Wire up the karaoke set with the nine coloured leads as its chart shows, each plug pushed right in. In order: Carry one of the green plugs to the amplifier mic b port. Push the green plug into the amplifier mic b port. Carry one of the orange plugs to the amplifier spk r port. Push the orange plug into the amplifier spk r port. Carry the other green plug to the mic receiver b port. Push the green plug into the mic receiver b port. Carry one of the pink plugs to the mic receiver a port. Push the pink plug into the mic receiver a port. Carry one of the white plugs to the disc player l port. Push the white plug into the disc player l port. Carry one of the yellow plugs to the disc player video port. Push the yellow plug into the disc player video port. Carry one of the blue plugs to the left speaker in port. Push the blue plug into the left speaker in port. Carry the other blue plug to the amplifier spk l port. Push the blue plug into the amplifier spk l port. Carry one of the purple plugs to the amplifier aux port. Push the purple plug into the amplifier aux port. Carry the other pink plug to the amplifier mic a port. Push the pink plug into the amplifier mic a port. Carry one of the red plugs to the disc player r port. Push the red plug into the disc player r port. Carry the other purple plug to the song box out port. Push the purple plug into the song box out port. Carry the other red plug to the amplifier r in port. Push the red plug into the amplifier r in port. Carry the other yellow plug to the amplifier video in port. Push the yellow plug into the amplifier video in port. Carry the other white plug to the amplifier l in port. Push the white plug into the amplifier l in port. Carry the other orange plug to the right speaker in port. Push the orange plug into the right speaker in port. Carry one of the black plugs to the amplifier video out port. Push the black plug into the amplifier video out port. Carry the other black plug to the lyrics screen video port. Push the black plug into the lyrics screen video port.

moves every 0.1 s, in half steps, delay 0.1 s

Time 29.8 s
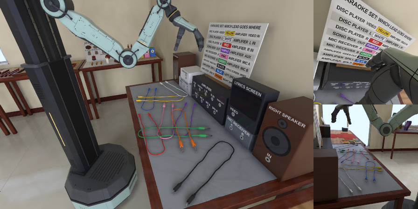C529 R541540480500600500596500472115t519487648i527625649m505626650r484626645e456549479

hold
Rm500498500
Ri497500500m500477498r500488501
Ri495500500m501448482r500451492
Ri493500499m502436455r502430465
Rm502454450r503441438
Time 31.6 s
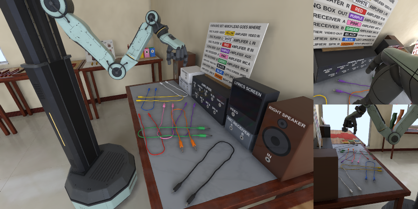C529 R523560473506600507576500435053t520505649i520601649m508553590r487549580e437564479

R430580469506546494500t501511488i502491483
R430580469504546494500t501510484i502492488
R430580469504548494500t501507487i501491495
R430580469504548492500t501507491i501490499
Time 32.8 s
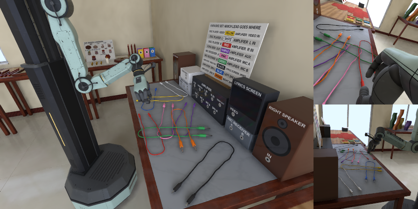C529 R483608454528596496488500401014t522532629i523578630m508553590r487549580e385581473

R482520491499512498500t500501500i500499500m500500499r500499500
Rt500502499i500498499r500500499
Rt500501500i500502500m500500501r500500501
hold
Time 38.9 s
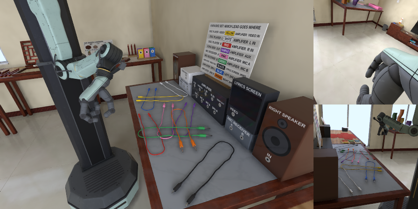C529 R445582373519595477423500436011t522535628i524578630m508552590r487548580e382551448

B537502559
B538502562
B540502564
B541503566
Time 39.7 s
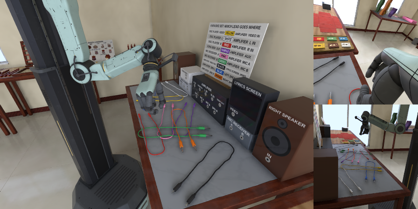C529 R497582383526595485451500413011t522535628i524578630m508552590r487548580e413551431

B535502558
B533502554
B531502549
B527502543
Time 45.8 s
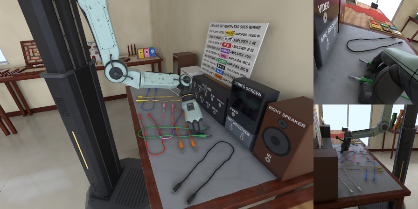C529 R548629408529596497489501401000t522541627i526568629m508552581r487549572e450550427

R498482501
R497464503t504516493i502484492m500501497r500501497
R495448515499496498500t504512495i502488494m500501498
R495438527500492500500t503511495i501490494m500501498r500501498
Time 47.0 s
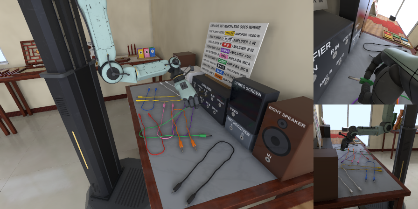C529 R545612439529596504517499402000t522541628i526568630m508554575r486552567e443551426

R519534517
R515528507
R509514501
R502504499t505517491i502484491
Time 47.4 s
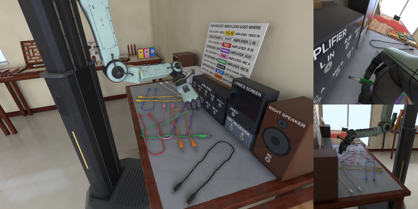C529 R549619443529595505520499402000t522541628i526568630m508554575r486552567e448550428

Rt504515492i501486492
Rt504511495i501490495m500501499r500500499
Rt503507497i501493497
Rt502507497
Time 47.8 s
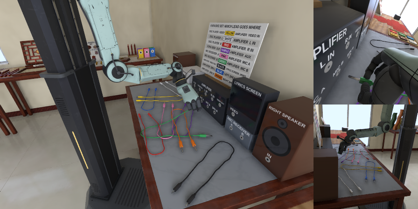C529 R549619443529595505520500402001t523541628i526568630m508554575r486552567e448550428

Rr500500501
R500500500
R507502502500498500500
R514506504501496497500
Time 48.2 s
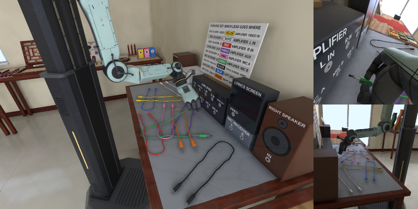C529 R549619443529595506520500402002t524540628i525568630m508555575r486552567e448550428

R518508502
R518506504501498496500m500499501
R517502505
R515500505
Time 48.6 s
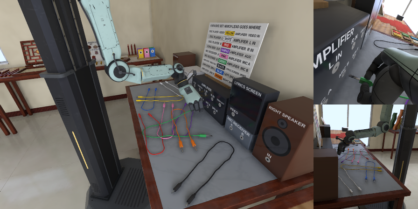C529 R553621444531595507522500402002t524540628i525568630m508554575r486552567e450550429

R512500504500498500500
R510502503
R509500501
R509498501
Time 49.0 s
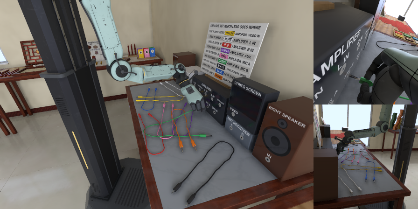C529 R556621444531595507523500403002t524540628i525568630m508554575r486552567e452550431

R510500503
R511500502
R511500502
R510500503
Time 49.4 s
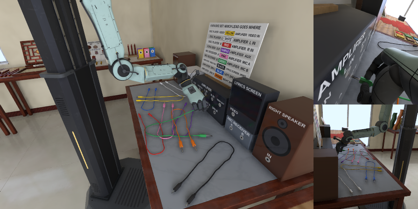C529 R558621445531595507523500403002t524540628i525568630m508554575r486552567e454550431

R512500504
R514498504t502510495i502491495
R512498504t502512494i502489494
Rt503514493i502488493
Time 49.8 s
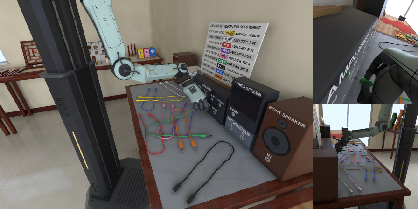C529 R560621445532595507523500403002t523540628i525568630m508554575r486552567e456549432

Rt503516492i502486492
Rt503518491i503484491
Rt503515493i503487493
Rt501506498i501495498
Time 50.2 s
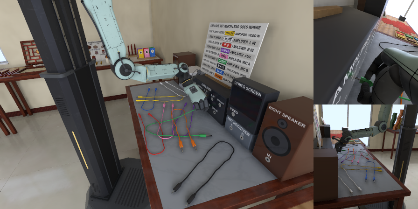C529 R560621446532595507523500403001t523541628i525568630m508554575r486552567e456549433

Rt500499500i499500500
Ri498500500
Rt500499499i499500499
Rt500499499i500501499
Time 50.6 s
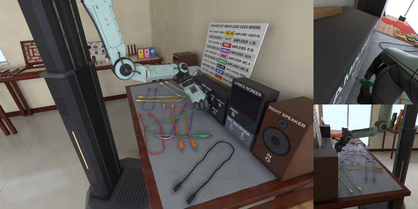C529 R560621446532595507523500403004t523539628i524569630m508554575r486552567e456549433

Rt500498500i500502500
Rt500495501i499507500m500499503r500499503
Ri499507500m500498508r501497507
Rt499498500i499505500m500498509r501497508
Rt500501500i500501500m500499508r500498508
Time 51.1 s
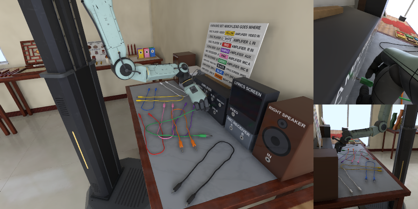C529 R560621446532595507523500403011t523534628i524576630m508552581r486550572e457549433

Rt500502500m500501506r500499505
Rm500501504r500499503
R490502497501504497500r500500502
R481502494501510497500
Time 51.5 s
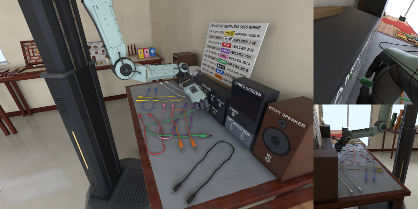C529 R560621446532595507522500403010t523535628i524577630m508552588r487548579e457549433

R476502493501512497500m500500501
R477502495501510496500
R486502496501506497500
R496500499
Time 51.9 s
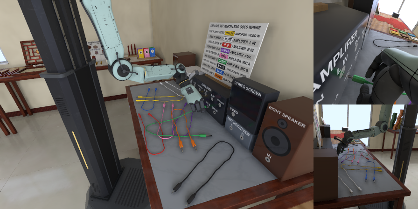C529 R555621444535594505515500401009t523536628i524577630m508552589r486549580e453550431

hold
hold
Rt500501500
Rt499504500i500496500
hold
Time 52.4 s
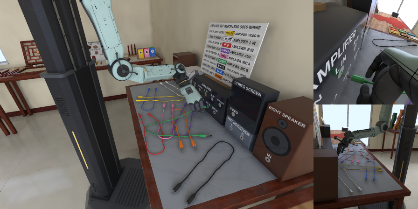C529 R555621444535594505514500401009t523536628i524577630m508552589r486549580e453550431

Ri501496500
Rt500502500i500496500
Ri500496500
Rt500502500i500496500
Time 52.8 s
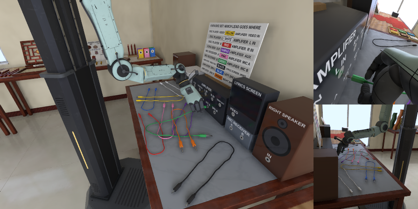C529 R555621444535594505514500401002t522540628i524571630m508552589r486549580e453550431

Rt500503500i500496500
Rt500504500i500496500
Rt500504500i500495500
Rt500499500i500495500
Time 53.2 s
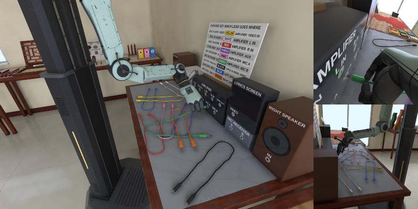C529 R555621444535594505514500401000t522543629i525567631m508552589r486549580e453550431

Rt501505498i501495498m500500499r500500499
Rt502512494i502489493m500500496r500500496
Rt503519490i504484489
Rt503518490m500500496r500500496
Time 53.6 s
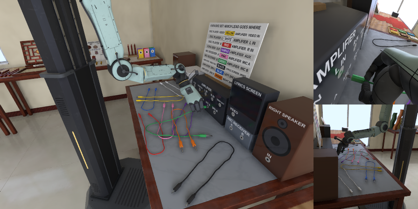C529 R555621444535594505514500401000t522544628i525564630m508552587r486549577e453550431

R505498502t502514493i502488493m500500496r500500497
R510498503t502510496i502491496m500500496r500500497
R513496506i501491495m500500496r500501497
R520496508499500498500t501512494i499489493m500500496r500501497
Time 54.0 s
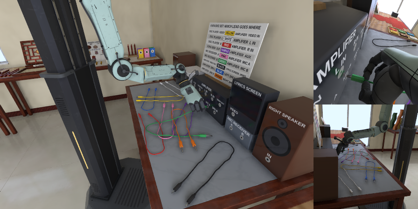C529 R555622444534594505514500401000t522545628i528564630m508552582r486549574e454550432

R522498507t502514493i501487492m500500496r500501497
R522496509t503516492i502485491m500500497r500501497
R525494510500498500500t504518491i503483490m500501497r500501497
R524496508t504519489i503482488r500501498
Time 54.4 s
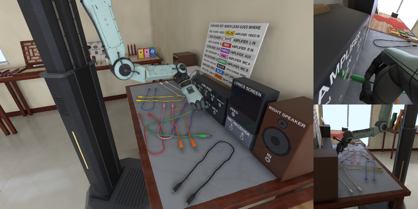C529 R557621445535594505514500401000t521546628i526564630m508552577r486550569e456549433

R525494510t504519489i503481488m500501499r500501499
R523492511
R523492511
hold
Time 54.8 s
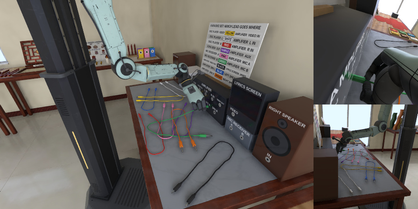C529 R559621445534594504514500401000t520546628i525565630m508554576r486551568e457549434

R515496505
R504500501
R504500501
R504500501
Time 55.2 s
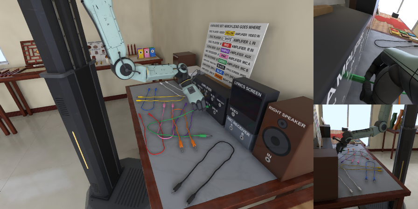C529 R558621445535594505514500401000t521546628i525564630m508554576r486551568e457549433

hold
hold
R500500500500500500500
hold
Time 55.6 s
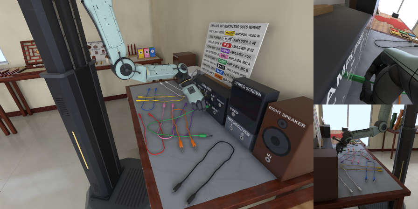C529 R558621445535594505514500401000t521546628i525564630m508554576r486551568e457549433

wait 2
Rt504518490i504483489
Rt503510494i502492494m500500502r500499503
Rt502497500i500505499m500499505r500499506
Rt501489502i498513500m500500509r500497511
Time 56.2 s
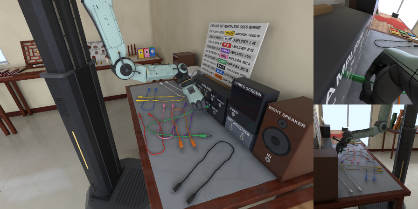C529 R558621445535594505514500401000t521546628i525564630m508554576r486551568e456549433

Rt501489501i498514501m500500507
Rt500489501i498510501m500500508r500499506
Rt500497500i499503501m500499506
Ri500499500
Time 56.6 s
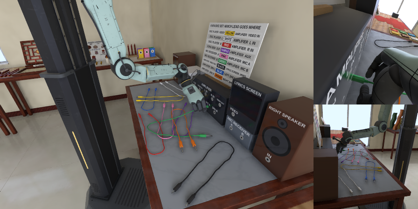C529 R558621445535594505514500401012t522535629i523578630m508553586r486548579e456549433

R495498498t500502500
R477490495
R461480490
R454476489
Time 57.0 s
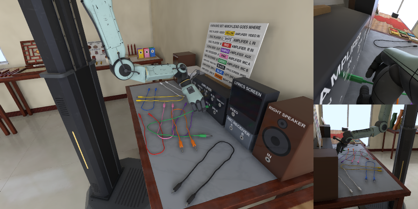C529 R556620445535594505514500401011t522535629i523578631m508552590r486549580e454550432

R458474489
R474472492
R490476497
R500488500
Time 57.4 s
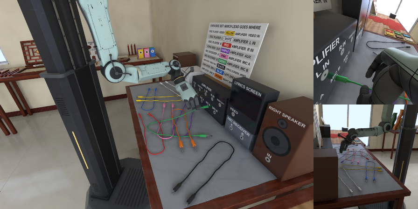C529 R548614442535593505514500401011t522535629i523578631m508552590r486549580e445550427

R500498500
hold
hold
B500500502
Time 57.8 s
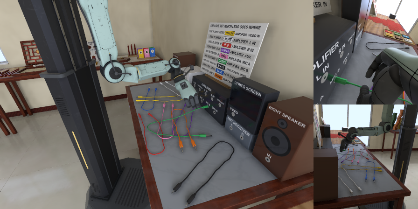C529 R548613442535594505514500401011t522535629i523578631m508552590r486549580e445550427

B496500511
B491500526
R497498503 B487500540
B484499547
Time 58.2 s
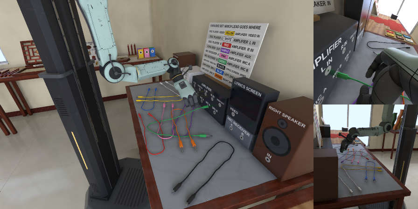C529 R546613447534594506518500402011t522535629i523578631m508552590r486549580e443550428

B484499547
B486499540
B490500529
B495500514
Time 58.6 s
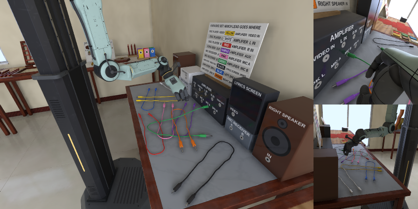C529 R536613464534594510530500405011t522535629i523578631m508552590r486549580e437550432

R503502497
hold
hold
hold
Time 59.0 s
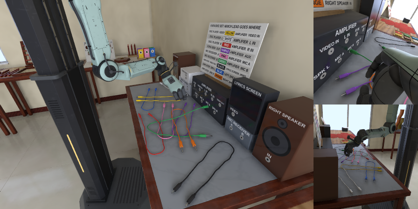C529 R533613469533594512534500406011t522535629i523578631m508552590r486549580e435550433

R498496482500512500500
R499494462500524500500
R500492445501536502500
R499490430499546503500
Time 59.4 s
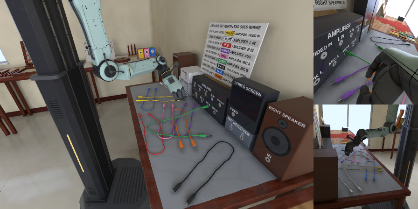C529 R532612464534594509525500403011t522535629i523578631m508552590r486549580e436550433

R500490422499550503500
R502492415501554502500
R504498408500554500500
R506504402500552500500
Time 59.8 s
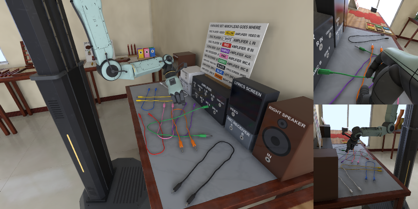C529 R532610446534594497487501401011t522535629i523578631m508552590r486549580e440550435

R509512399502546499500
R512518401502538495500
R514520402504534492500
R512522402504534492500
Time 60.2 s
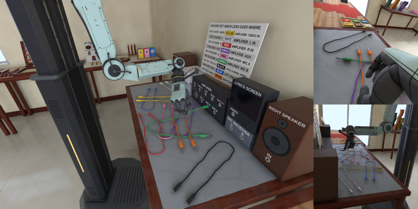C529 R534613424532594488454504411011t522535629i523578631m508552590r486549580e445550434

R510516407501540496500
R504506416500548500500
R498496433499554504500
R493490450498554507500
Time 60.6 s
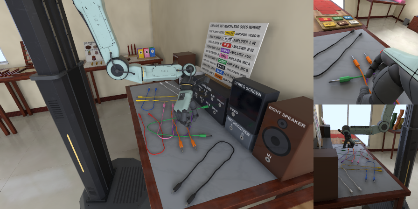C529 R536616403530593480429508430011t522535629i523578631m508552590r486549580e453548432

R490490465501550508500
R488494472501546510500
R488502479503540509500
R491510486503532508500
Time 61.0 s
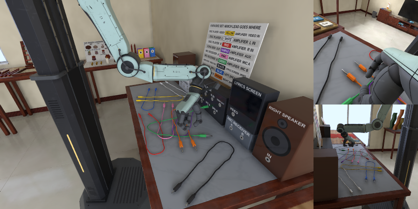C529 R533615394515595471408503462011t522535629i523578631m508552590r486549580e467545429

R495520491502520506500
R498524494501510504500
R497516499
hold
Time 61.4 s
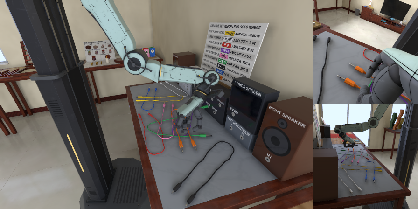C529 R531619392506596471402500478011t522535629i523578631m508552590r486549580e475541427

hold
hold
hold
R504504488
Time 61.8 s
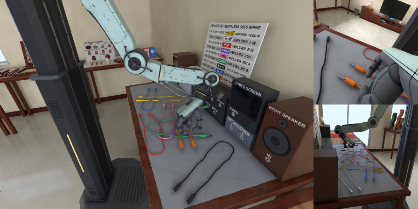C529 R531619392506596471402500479011t522535629i523578631m508552590r486549580e475541427

R508510474
R508514468
R506518468500498500500
R507522476
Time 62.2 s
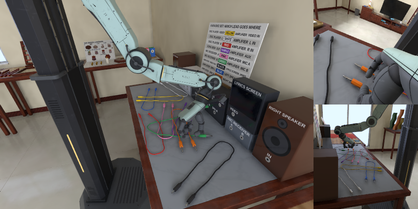C529 R532622386506596471402500478011t522535629i523578631m508552590r486549580e478540425

R505524483
R501522491
R501518497
R500516500
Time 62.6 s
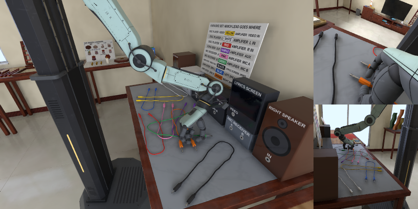C529 R533627383506596471403500478011t522535629i523578631m508552590r486549580e482538423

R500512500
hold
hold
Ri500498500
R500506500t500503500i501495500
